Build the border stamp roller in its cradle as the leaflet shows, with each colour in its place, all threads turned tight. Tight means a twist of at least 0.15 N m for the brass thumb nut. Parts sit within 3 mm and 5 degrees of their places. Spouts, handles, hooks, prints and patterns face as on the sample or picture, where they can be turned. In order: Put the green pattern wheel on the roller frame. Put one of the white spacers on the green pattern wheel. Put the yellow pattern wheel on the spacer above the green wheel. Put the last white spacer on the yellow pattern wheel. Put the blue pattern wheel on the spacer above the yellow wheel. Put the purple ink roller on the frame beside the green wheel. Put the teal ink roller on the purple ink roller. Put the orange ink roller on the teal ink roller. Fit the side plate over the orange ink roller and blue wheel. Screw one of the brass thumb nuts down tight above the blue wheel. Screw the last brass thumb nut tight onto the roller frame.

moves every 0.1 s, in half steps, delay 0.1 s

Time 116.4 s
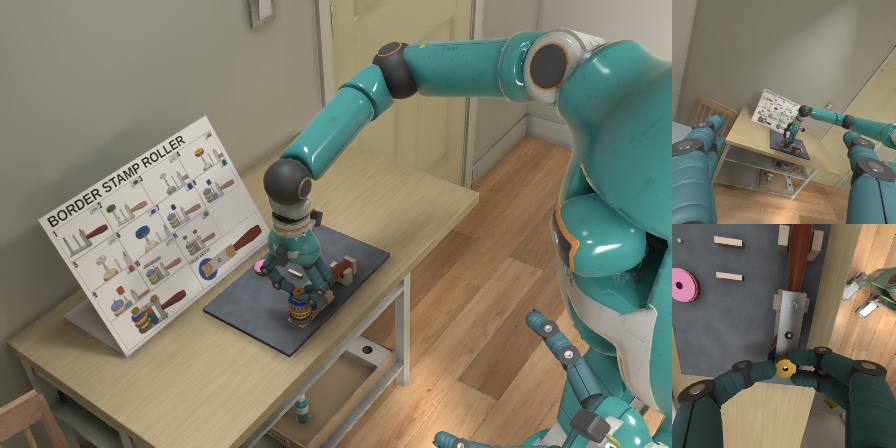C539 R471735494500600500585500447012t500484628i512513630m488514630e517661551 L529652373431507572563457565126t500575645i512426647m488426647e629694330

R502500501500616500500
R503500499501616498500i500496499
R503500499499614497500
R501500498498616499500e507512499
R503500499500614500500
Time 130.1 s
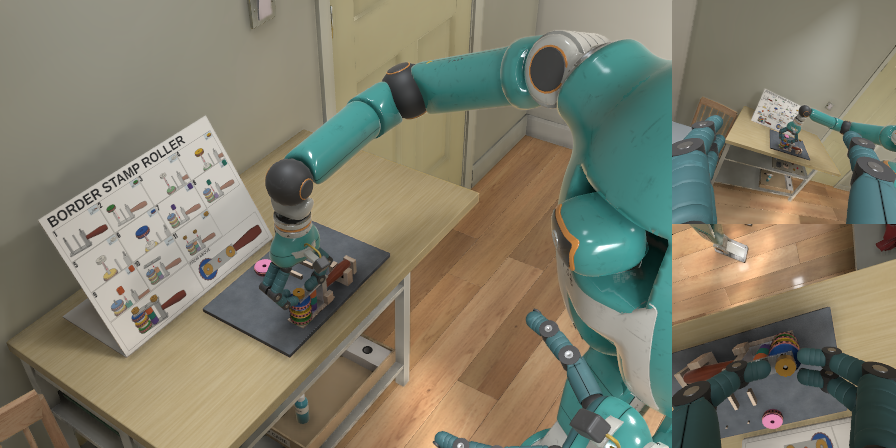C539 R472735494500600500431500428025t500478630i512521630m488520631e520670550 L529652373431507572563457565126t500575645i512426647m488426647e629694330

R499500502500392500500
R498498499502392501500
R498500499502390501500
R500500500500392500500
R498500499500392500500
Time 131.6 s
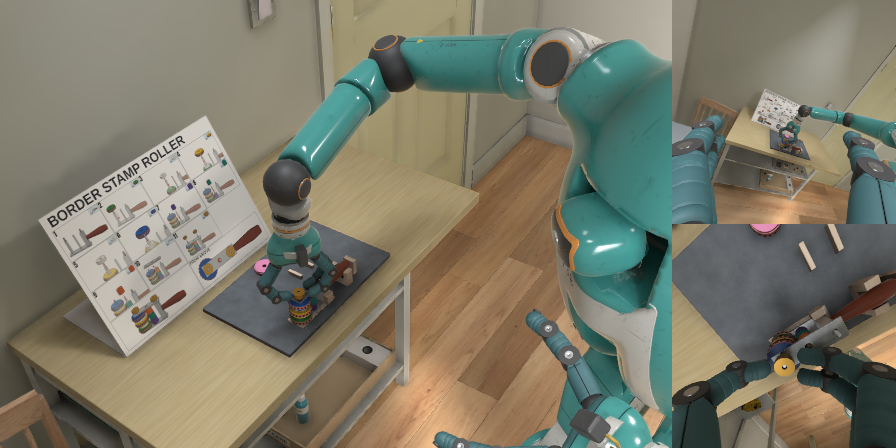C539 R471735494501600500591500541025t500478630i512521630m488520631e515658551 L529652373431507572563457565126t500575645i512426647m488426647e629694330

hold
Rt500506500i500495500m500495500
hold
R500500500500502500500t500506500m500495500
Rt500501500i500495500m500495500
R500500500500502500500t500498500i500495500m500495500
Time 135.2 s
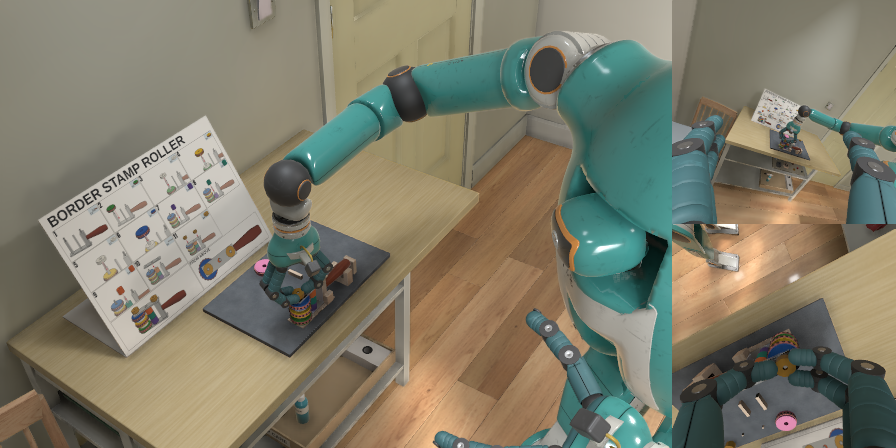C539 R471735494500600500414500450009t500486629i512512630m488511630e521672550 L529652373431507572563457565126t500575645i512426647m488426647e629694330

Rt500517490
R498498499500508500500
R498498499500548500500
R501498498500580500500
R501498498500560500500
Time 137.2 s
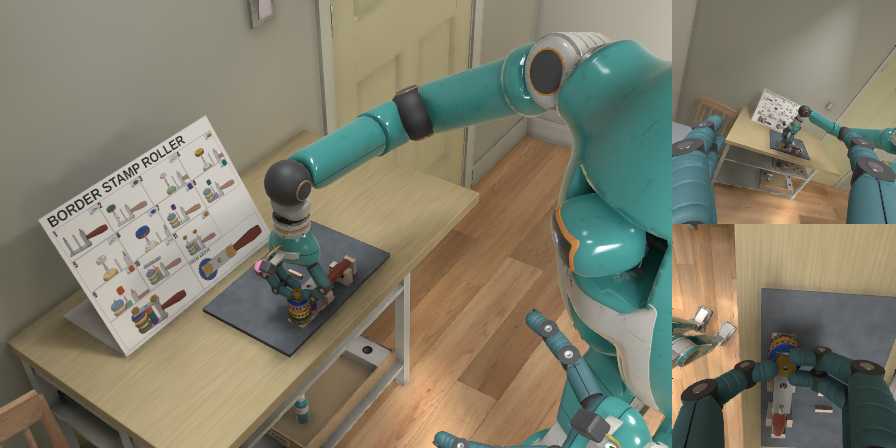C539 R472735494500600499416501554008t500486629i512512630m488511630e524679547 L529652373431507572563457565126t500575645i512426647m488426647e629694330

R500498500502504501500
hold
hold
R498498499500530500500i500484490
R498498499498558499500
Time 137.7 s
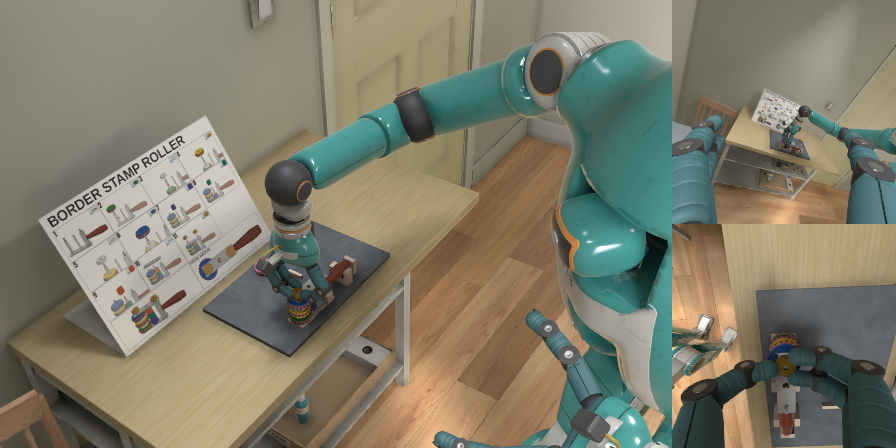C539 R472735494500600500420500560008t500486629i512512630m488511630e524680546 L529652373431507572563457565126t500575645i512426647m488426647e629694330

R501498498498542499500
hold
hold
hold
R498498499500532500500
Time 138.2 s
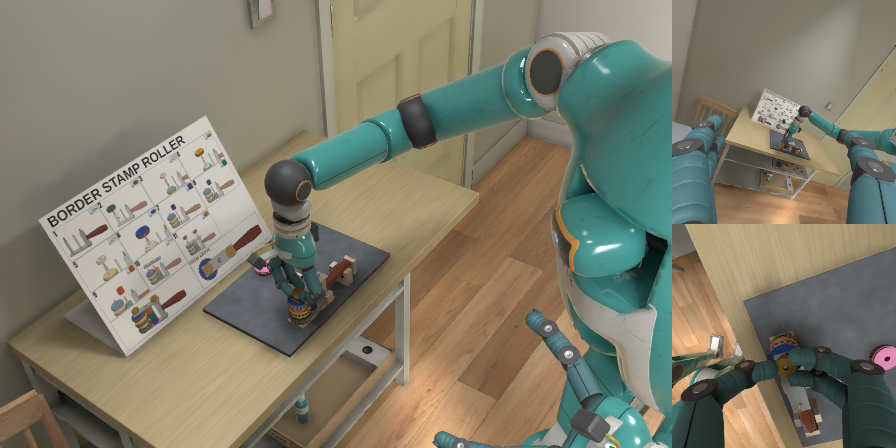C539 R472735494500600499437501578008t500486629i512512630m488511630e526683545 L529652373431507572563457565126t500575645i512426647m488426647e629694330

R498498499500558500500
R500498500500542500500
hold
hold
hold
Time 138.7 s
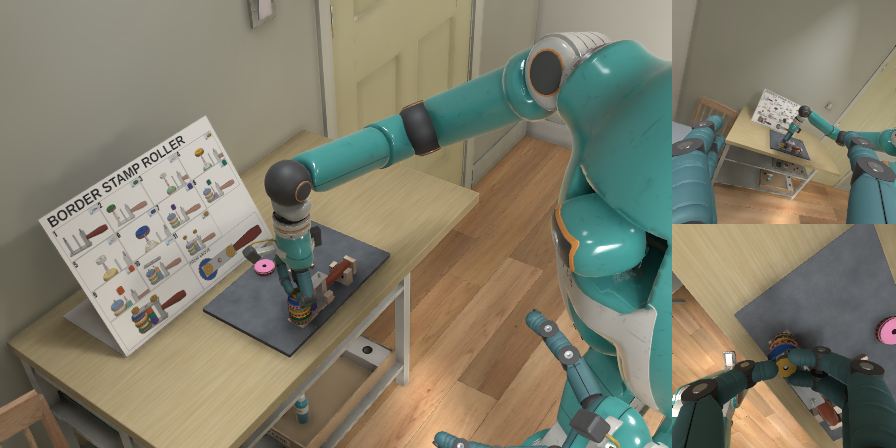C539 R472735494500600500461500592008t500486629i512512630m488511630e527685544 L529652373431507572563457565126t500575645i512426647m488426647e629694330

R501498498500502500500
R501498498500512500500
R500498500500530500500
R500498500500532500500e500504496
R500498500500518500500
hold
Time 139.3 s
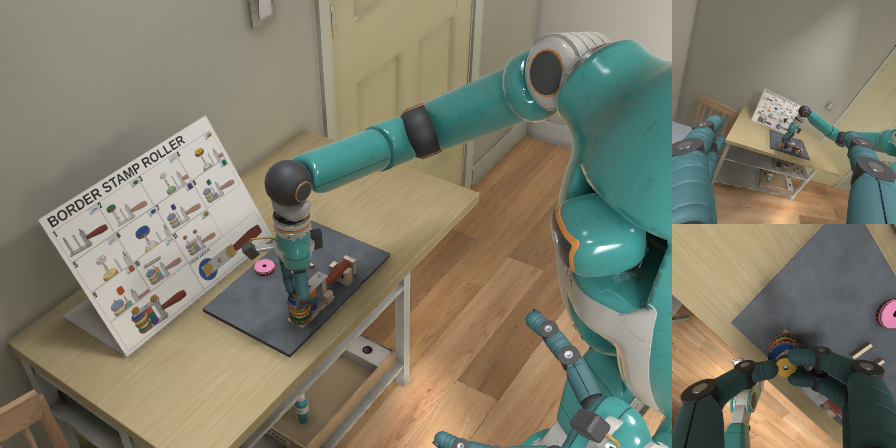C539 R472735494500600500477500597008t500486629i512512630m488511630e527686543 L529652373431507572563457565126t500575645i512426647m488426647e629694330

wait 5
R500496500
hold
hold
hold
R500498500500522500500
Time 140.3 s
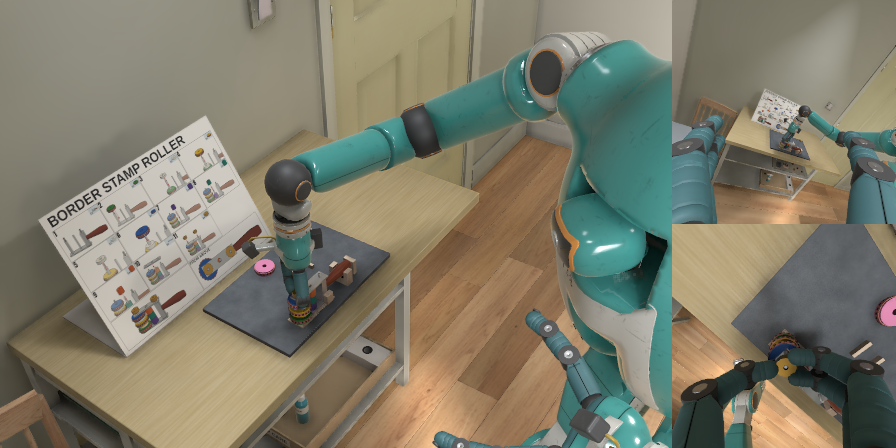C539 R472735494500600500477500597008t500486629i512512630m488511630e527686543 L529652373431507572563457565126t500575645i512426647m488426647e629694330

R500498500500538500500
R501498498501528498500
hold
hold
Rt500512494i500489493m500488494
Rt500504498i500496498m500495498
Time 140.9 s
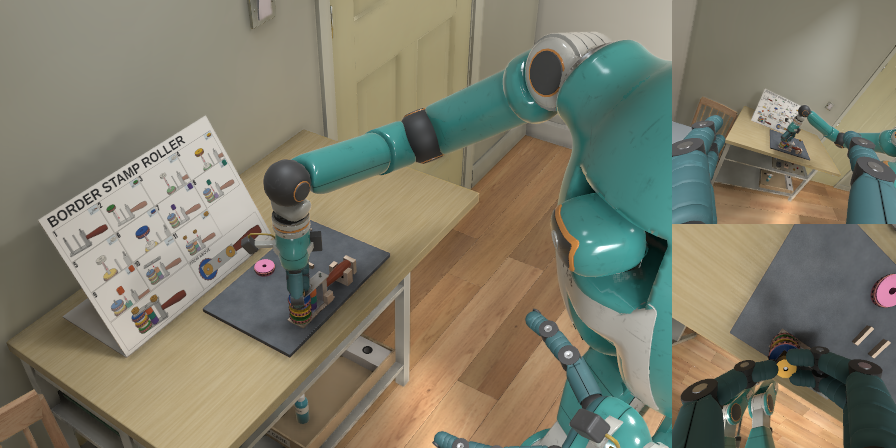C539 R472735494501600500495500600008t500486629i512510630m488512630e527688542 L529652373431507572563457565126t500575645i512426647m488426647e629694330

Rt500499500i500501500m500501500
Rt500498499i500502500m500502500
Rt500497499i500504499m500503499
Rt500496499i500504499m500503499
Rt500493500i500510500m500507500
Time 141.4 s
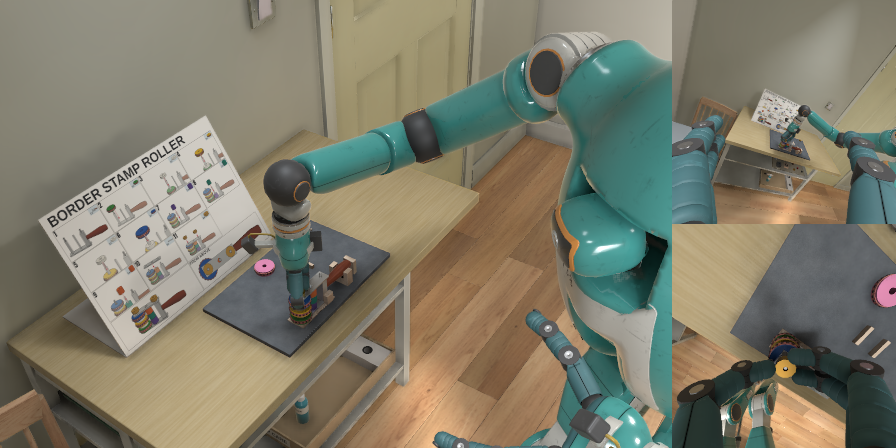C539 R472735494501600500495500600014t500483629i512512630m488515631e527688541 L529652373431507572563457565126t500575645i512426647m488426647e629694330

Rt500496500i500510500m500506500
Rt500498501i500506501m500504500
hold
R500498500
R500486500
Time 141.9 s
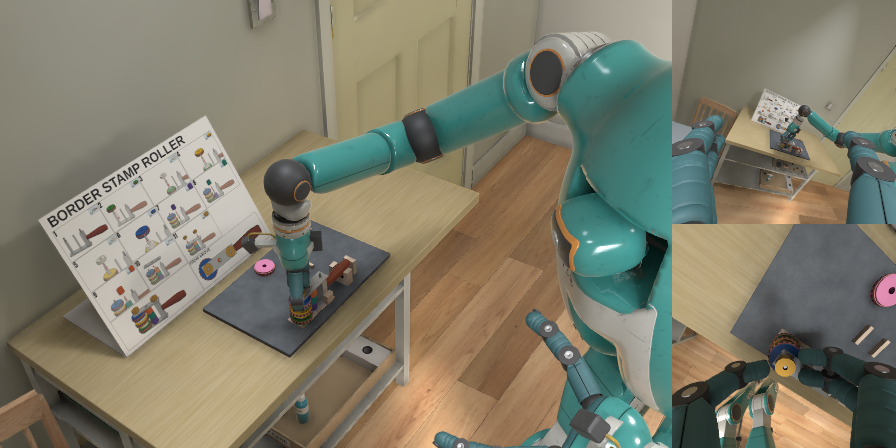C539 R472735494501600500495500600027t500478629i512522630m488521631e527688542 L529653373431507572563457565126t500575645i512426647m488426647e629694330

R500474504499496502500e491476518
R500470522499476502500e492454538
R500476545500450500500e501450547
R502492559500428500500
R501508568502414501500
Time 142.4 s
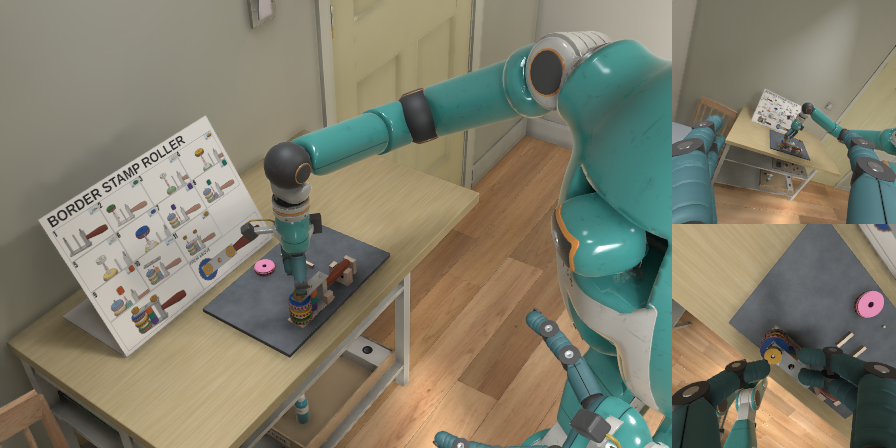C539 R471729499500600500476500597026t500478630i512522631m488521630e526680548 L529652373431507572563457565126t500575645i512426647m488426647e629694330

R500512572502408501500
R498514571500408500500
R498512571500406500500
R499512569502406501500e522472531
R499514569502406501500
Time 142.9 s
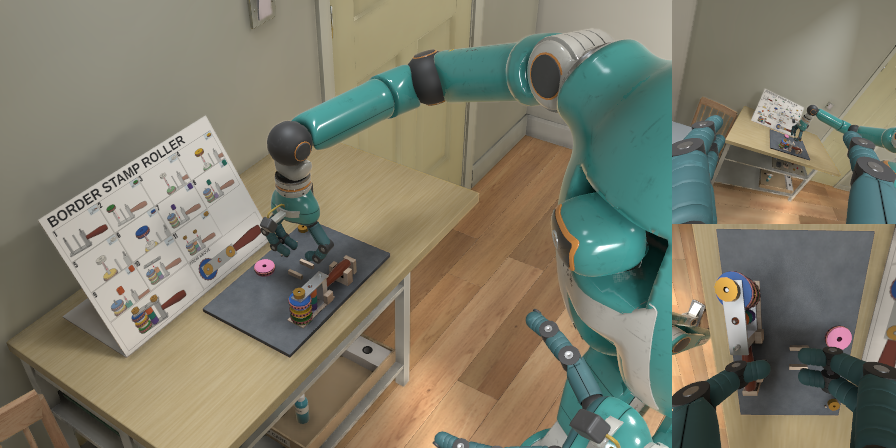C539 R472732518500600500411500546026t500478630i512522631m488521630e532669561 L529653373431507572563457565126t500575645i512426647m488426647e629694330

R499514569502406501500
R497510572501406503500
R500514572502408501500
R500514572502406501500
R500514572502406501500
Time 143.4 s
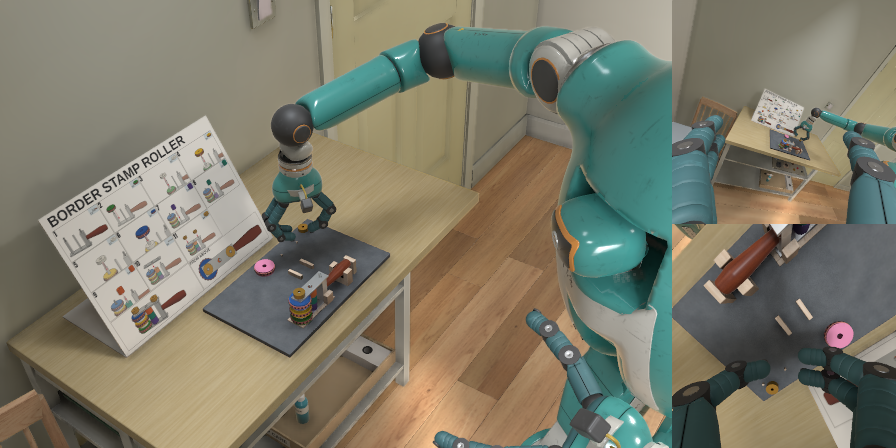C539 R471736538500600500409500460026t500478630i512522631m488521630e538660568 L529652373431507572563457565126t500575645i512426647m488426647e629694330

R499512569502410501500
R500514558502422501500
R498520539502450501500
R499522520502478501500
R499514506
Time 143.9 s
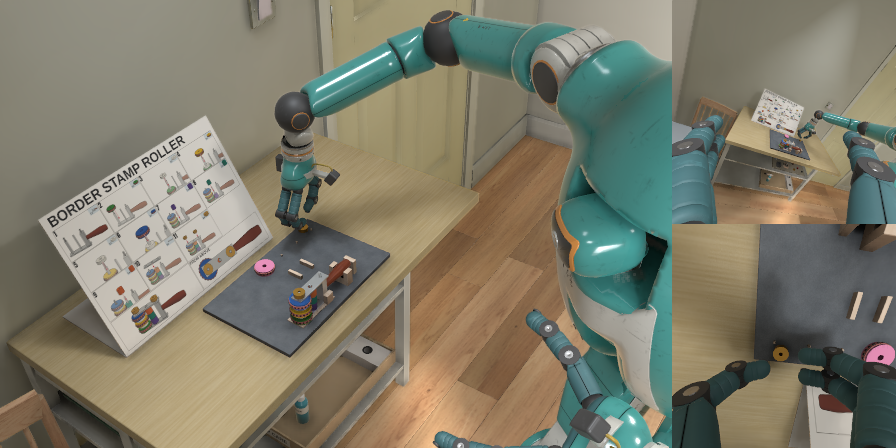C539 R471740554499600500459499409026t500478630i512522631m488521630e540657570 L529652373431507572563457565126t500575645i512426647m488426647e629694330

R500504500500498500500
hold
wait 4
R500502500
hold
hold
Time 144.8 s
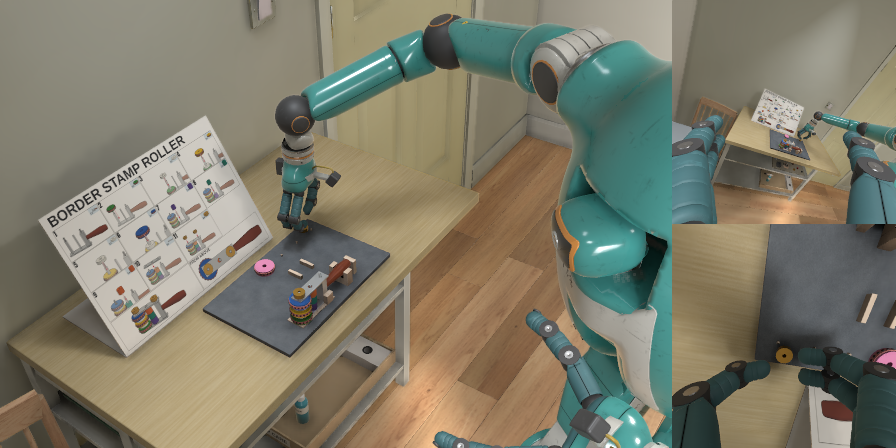C539 R471742555499600500462500408026t500478630i512522631m488521630e540658570 L529652373431507572563457565126t500575645i512426647m488426647e629694330

hold
R499510502i500499500m500499500
R499522502501500498500
R499530502
R497528501
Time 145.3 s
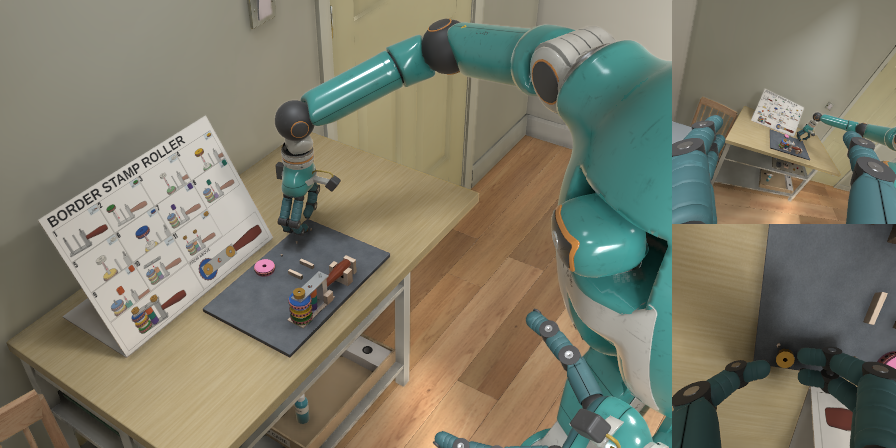C539 R471745555500600500462500408026t500478630i512521631m488521630e540660569 L529652373431507572563457565126t500575645i512426647m488426647e629694330

R500522500
R500516500
hold
hold
Rt500501500
hold
